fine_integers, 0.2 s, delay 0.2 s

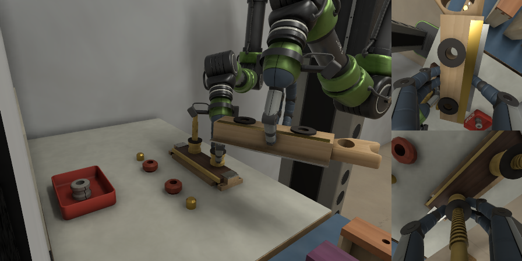R 431 -21 913, 0 0 -100, -67 -74 0, 31, tips 0 -24 145, 12 24 146, -12 23 146. L 485 178 1051, -13 -5 -99, 92 36 -14, 51, tips 0 33 145, 12 -35 146, -12 -35 146. Base. Camera 884 429 1203, -60 -73 -34, -78 63 2
43147,-2054,91300,-29304,11257,71,3064,0,-2428,14491,1152,2407,14641,-1152,2286,14642,48513,17784,105071,-17220,-25245,1782,5063,0,3254,14462,1152,-3516,14608,-1151,-3522,14624,0,0,0

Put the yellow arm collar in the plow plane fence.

43184,-1977,91498,-29295,11255,61,3105,0,-2538,14500,1152,2518,14647,-1152,2388,14643,48522,17802,105178,-17217,-25241,1776,3596,0,-661,12856,1152,-39,13327,-1151,-48,13440,-13,6,0
